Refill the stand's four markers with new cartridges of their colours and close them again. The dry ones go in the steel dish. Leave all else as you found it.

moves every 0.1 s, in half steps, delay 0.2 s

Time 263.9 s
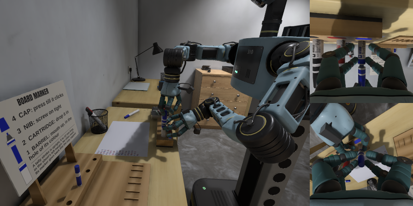C520 R520565403500600500449500414016t519484609i519516609m481514630r481486629e547506475 L519586406414550494507500400030t519523631i519477631m481485629r481517630e570548334

Lm500492499r500508499
Lm500496501r500502500
Lm500498502r500499501
Lm500500503r500497502
hold
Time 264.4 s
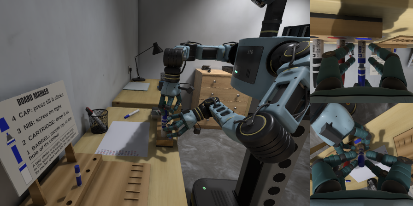C520 R520565403500600500449500414016t519484609i519516609m481514630r481486629e547506475 L519586406414550494507500400030t519523631i519477631m481477629r481525630e570548334

hold
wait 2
R502486501
R500472500
R500454500
R501446503 L502498501
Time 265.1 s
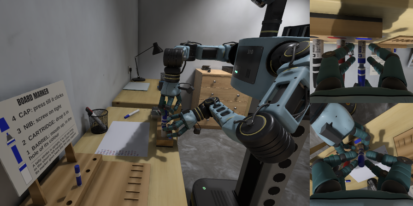C520 R520564403500600500449500414016t519484609i519516609m481514630r481486629e547505475 L519586406414550494507500400030t519523631i519477631m481477631r481523631e570548334

R498450506500506500500 L502488501
R492458514500514500500 L501478503
R476460533500524500500 L501472503
R457458558500532500500 L503474503
R438452581500538500500 L501482503
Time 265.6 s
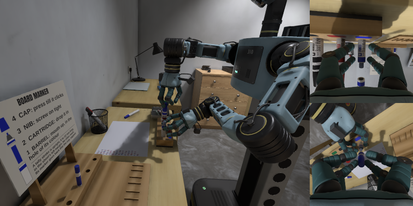C520 R519555404500600500446500416016t519484609i519516609m481514630r481486629e547501476 L519584406414550494507500400030t519523631i519477631m481477631r481523631e569547334

R427448598500540500500
R421450606500544500500 L501496503498500499500
R420452610502546501500
R423456607502546501500
R428460600502544501500
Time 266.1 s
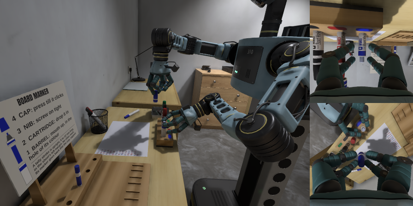C520 R507546419500600499427500431016t519484609i519516609m481514630r481486629e546497485 L519581406414550494507500400030t519523631i519477631m481477631r481523631e569547333

R437466587502538501500
R450474572500530500500
R466482553500520500500
R478488534502514501500
R488492519
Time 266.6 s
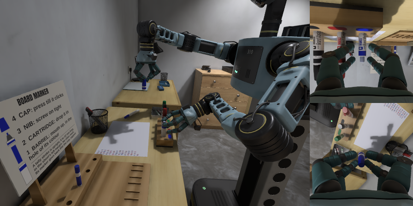C520 R492538438501600500410500456016t519484609i519516609m481514630r481486629e547494491 L519581406414550494507500400030t519523631i519477631m481477631r481523631e569547334

hold
hold
hold
hold
hold
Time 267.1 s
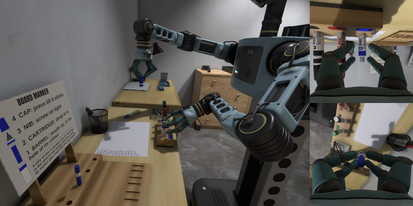C520 R489537443500600500408500461016t519484609i519516609m481514630r481486629e547493491 L519581406414550494507500400030t519523631i519477631m481477631r481523631e569547334

hold
Lm500503501r500497501
Lm500507498r500493498
Lm500507498r500493498
Lm500507498r500493498
Lm500507498r500493498
Lm500507498r500493498
Lm500507497r500493497
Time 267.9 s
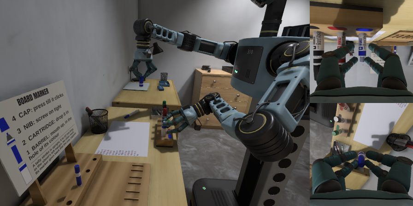C520 R489537443500600500408500461016t519484609i519516609m481514630r481486629e547493491 L519581406414550494507500400030t519523631i519477631m481485629r481514629e569547334

Lm500507497r500493497
hold
hold
L502486501
L502468501
L503442499e484482498
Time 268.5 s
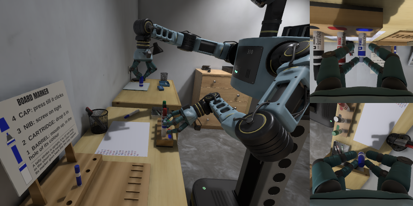C520 R489537443500600500408500461016t519484609i519516609m481514630r481486629e547493491 L519581406414550494507500400030t519523631i519477631m481488629r481512628e569547334

L503420499e479476498
L502408501e476472501
L502410501e477476504
L503424503e480480507
L508442507
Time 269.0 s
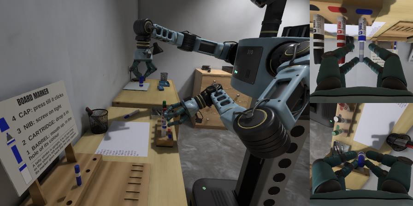C520 R489537443500600500408500461016t519484609i519516609m481514630r481486629e547493491 L519568406414551494506500400030t519523631i519477631m481488629r481512628e565542333

L522468522500504500500
L536490540499508497500
L552508568497514492500
L561516595496520490500
L557518615493528484500
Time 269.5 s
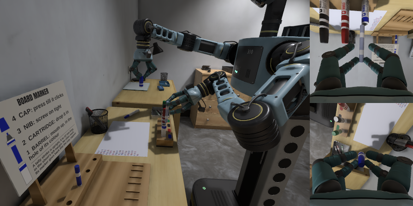C520 R489537443500600500408501461016t519484609i519516609m481514630r481486629e547493491 L522560409414551496505500400030t519523631i519477631m481488629r481512628e563542336

L547516626492536482500
L528514630492542477500e475504585
L510512627493544475500
L495512621493546475500
L485514614493546474500
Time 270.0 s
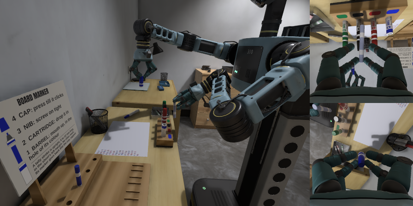C520 R489537443500600500408501461016t519484609i519516609m481514630r481486629e547493491 L532564434422561511482495402030t519523631i519477631m481488629r481512628e557546357

L477518611493548474500
L471522611493546474500
L469528610493544475500
L470528607494542478500
L473528595497536481500
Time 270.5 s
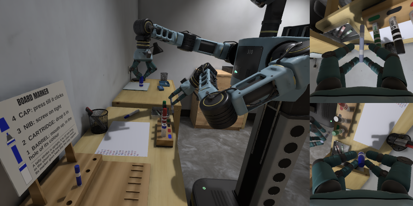C520 R489537443500600500408500461016t519484609i519516609m481514630r481486629e547493491 L528568458441575528452495412030t519523631i519477631m481488629r481512628e553543370

L478524577499528487500
L484518556499518491500
L490512537500512494500
L494506519
hold
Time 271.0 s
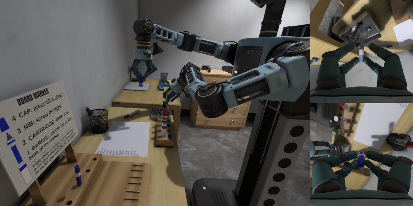C520 R489537443500600500408500461016t519484609i519516609m481514630r481486629e547493491 L524573474456582536435498424030t519523631i519477631m481488629r481512628e553541380

hold
hold
hold
hold
hold
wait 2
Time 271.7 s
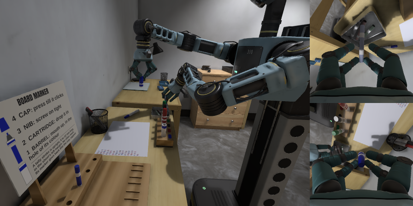C520 R489537443500600500408500461016t519484609i519516609m481514630r481486629e547493491 L523574477458583537433500426030t519523631i519477631m481488629r481512628e553541382

L501512496
L501526496
L501540498
L497544501
L487540512
L477534521
L467534530
